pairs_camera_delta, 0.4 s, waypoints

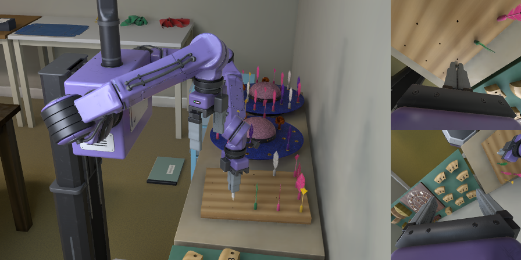R 30 15 1131, 0 89 45, 54 -38 75, 94. L 126 187 1532, 0 89 45, 46 40 -79, 6. Base. Camera 965, 0 -89 -45

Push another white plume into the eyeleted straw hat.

R: position x=+0 y=+0 z=+0 | L: position x=+37 y=-92 z=+121 rotation rx=+0.1 ry=-4.6 rz=-2.0 grip=-6 | base forward=+0 left=+0 turn_left=+0.0
